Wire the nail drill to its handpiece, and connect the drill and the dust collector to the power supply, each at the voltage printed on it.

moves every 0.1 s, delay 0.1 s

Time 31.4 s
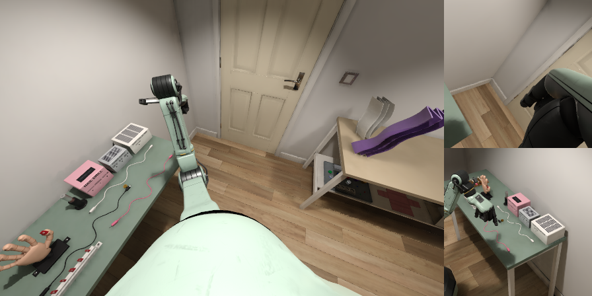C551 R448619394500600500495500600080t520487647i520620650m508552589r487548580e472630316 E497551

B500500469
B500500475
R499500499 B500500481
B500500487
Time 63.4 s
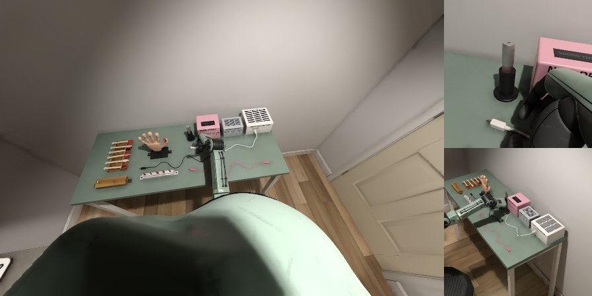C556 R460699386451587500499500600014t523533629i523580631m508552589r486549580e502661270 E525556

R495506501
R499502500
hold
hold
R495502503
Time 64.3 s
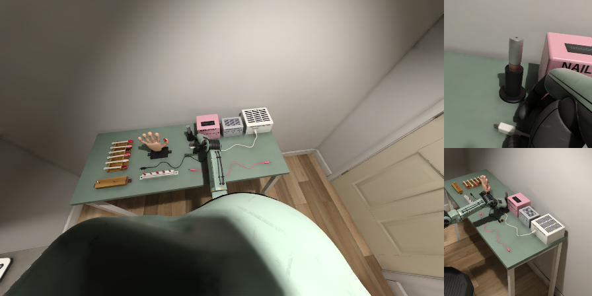C556 R455703388450587499500501600014t523533629i523580631m508552589r486549580e501660273 E525556

R497512502
R499510501
R500507500
R500504500
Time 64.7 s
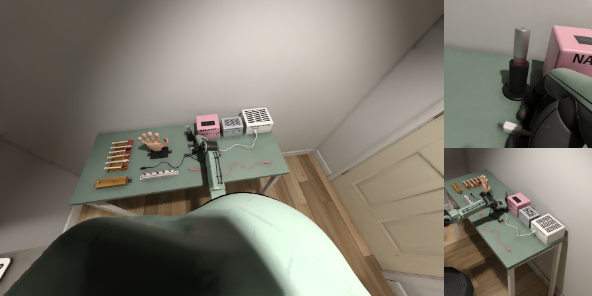C556 R453708390450587500501500600014t523533629i523580631m508552589r486549580e500659274 E525556

Rt499499500
R500502499
Ri499500500
Rt499501500i500498500
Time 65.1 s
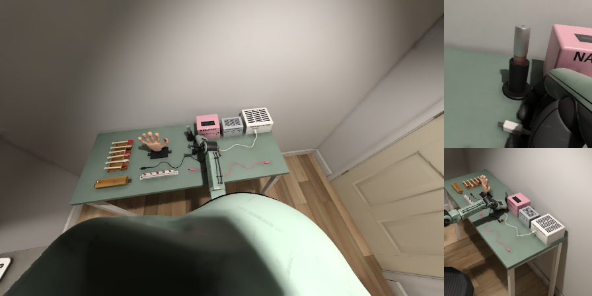C556 R453708390450587501501499600014t523533628i523580631m508552589r486549580e500660274 E525556

Rt499504500i500495500
hold
Rt499504500i500495500
Ri501495500
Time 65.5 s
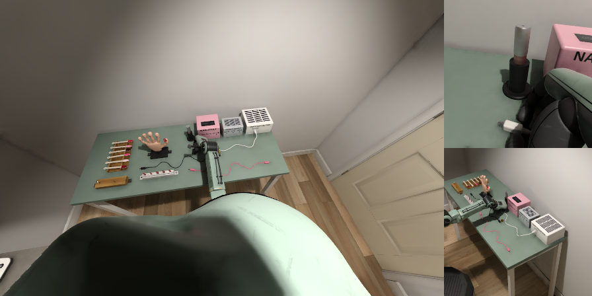C556 R453708390450587501501500600010t523535628i524576631m508552589r486549580e500660274 E525556

Ri501495500
Rt499502501i500495500
Rt499503501i500495500
Ri500495500
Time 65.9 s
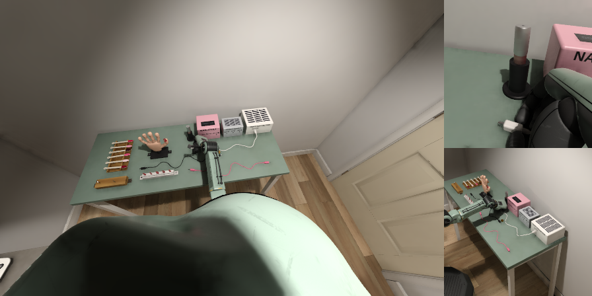C556 R453708390450587501501500600004t523538628i524570631m508552589r486549580e500660274 E525556

Rt499499500i500499500
Rt500507496i501493495m500500499r500500498
Rt501515492i503486490m500500496r500500496
Rt502521489i504482487
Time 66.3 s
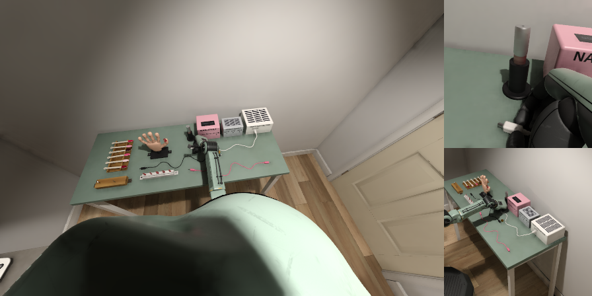C556 R453708390450587501501500600001t523539628i525567630m508552589r486549579e500660274 E525556

Rt502519490i503482488m500500496r500500497
Rt502520491i502480488m500500496r500500497
Rm500500496r500500497
Rt503520490i504480487m500500496r500501497
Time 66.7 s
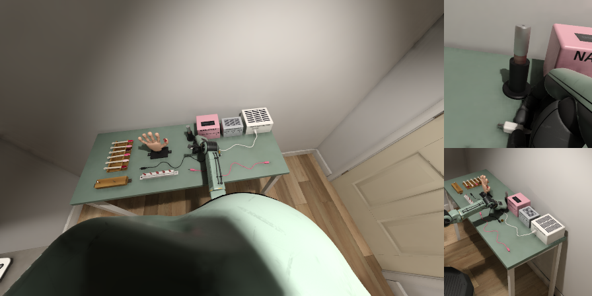C556 R453708390450587501501500600000t522541627i525567631m508552583r487549574e500660274 E525556

Rm500500496r500501497
R500499500
R501495500m500501497r500501497
R500491500t504519490i504482487r500501497
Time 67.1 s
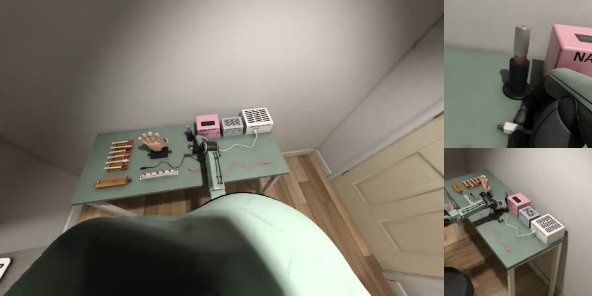C556 R453708390450587501501500600000t521541628i525567631m508552578r486550571e500660274 E525556

R500487499t503515493i503485490m500501497r500501497
R501483496t503510496i502489493r500501498
R502479493t502509497i501490494m500501498r500502499
R505473490t502510496i501489493m500501500r500501500
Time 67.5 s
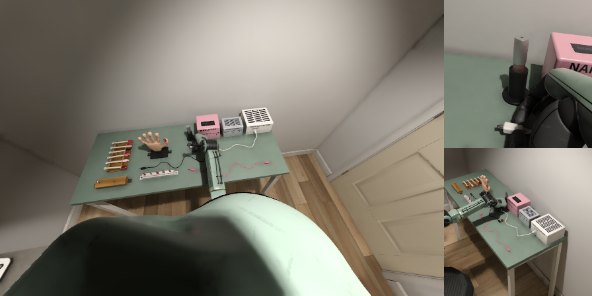C556 R453703389450587501501499600000t522541628i525567631m508554575r486551567e500660273 E525556

R510467489499500501500t503513494i503488492
R519467490498504501500t503515493i503486491m500500501
R527472492498509502500t503517492i503484489
R531482495497513503500t502518491i501482488
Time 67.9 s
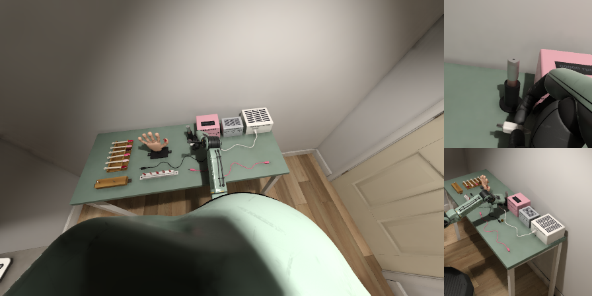C556 R458689384450586502504500600001t523541628i527566631m508555575r486552567e501661270 E525556

R531491499496515503500t503520489i503480486
R530496501496516503500
R529497502496517502500
R527498502496517502500
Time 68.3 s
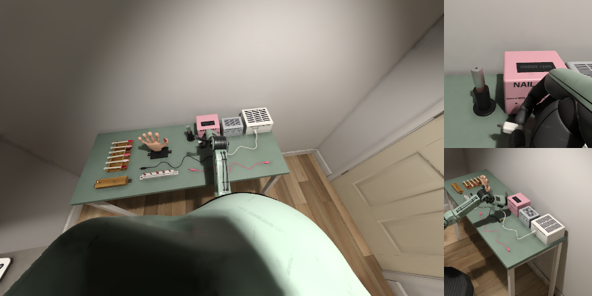C556 R471684383447584509526506596001t522541628i525567631m508554575r486552567e504662266 E525556

R525499502496517503500
R524500502497517503500
R523500501497517502500
R523501501496517502500
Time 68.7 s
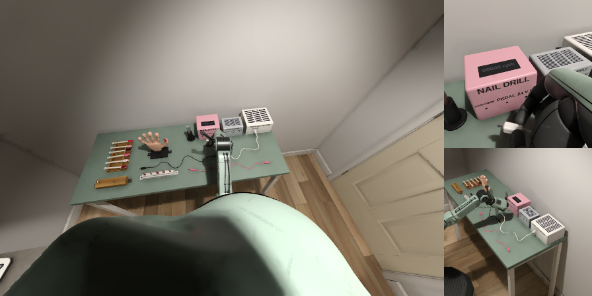C556 R483683385446582519549512586001t522541628i525567631m508554575r486552567e504662264 E525556

R522502501496517502500
R521504501497517503500
R521506500497517503500
R521508500496517502500t504519490i504481487
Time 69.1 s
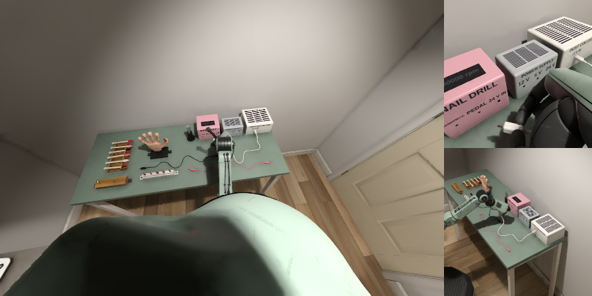C556 R493684385449581528569520569001t522541628i525567631m508554575r486552567e505662264 E525556

R521510500496516502500t504515493i503484490
R522511500496516502500t504513494i503486491
R522511501496517502500t503509496i502490494
R521512502497517503500t502510495
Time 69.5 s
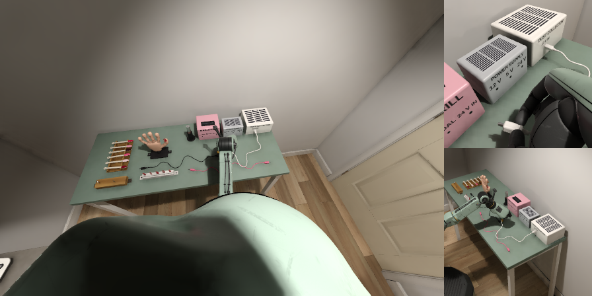C556 R503688385454581536584526548001t523540629i525567631m508554575r486552567e505662264 E525556

R519512504497515503500t502512494i503488492
R514512507497513502500t501509496i502491494
R509511511497512501500t501511495i501488493
R504510514497511501500t501510496i500489493
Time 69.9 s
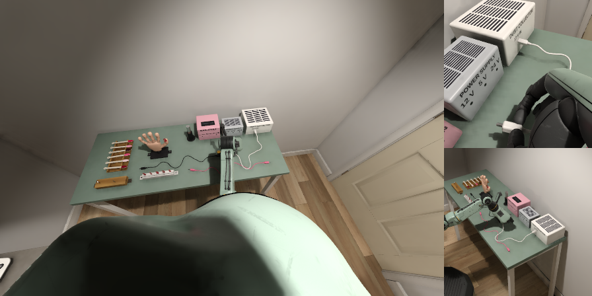C556 R511693388459581543591532526001t524541628i527566631m508554575r486552567e506661268 E525556

R501509517498509501500i502490494
R500508517499505500500t502512494i503488492
R499506514t501510496i502490494
R499503508t501512495i501487493
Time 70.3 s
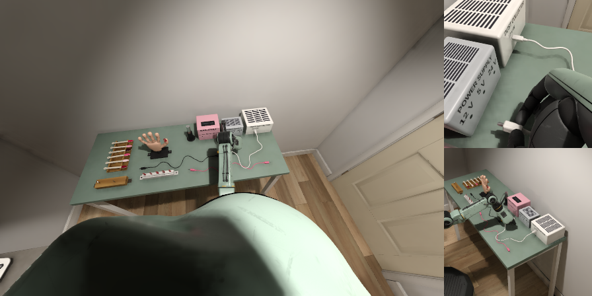C556 R513698395464581545593534513001t524541628i526567631m508554575r486552567e505659276 E525556

Rt502511495i500488493
Rt502509496i502490494
hold
hold
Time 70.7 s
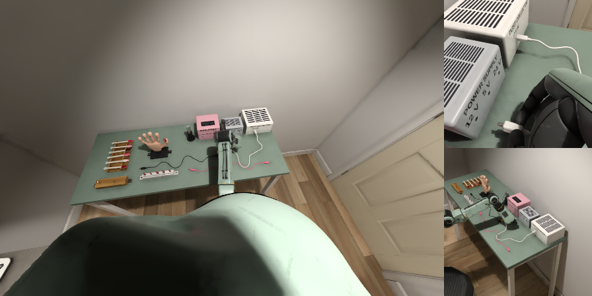C556 R512699397464582545593534513001t524540628i525566631m508554575r486552567e505658278 E525556

R498500505
R496500509
R496500511500501500500
R498500511
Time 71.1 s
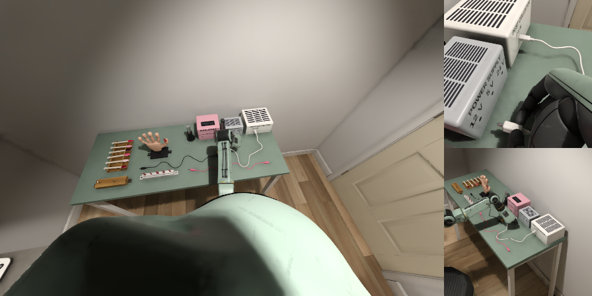C556 R511699399464582545593534513001t524540628i525567631m508554575r486552567e505658280 E525556

R499500509
R499499507
hold
hold
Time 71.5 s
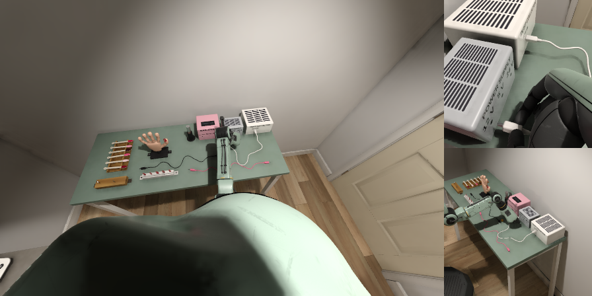C556 R511699403464582546593534513001t524540628i525567631m508554575r486552567e504656284 E525556

R500500500
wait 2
R500500502
R500500504
R500500504
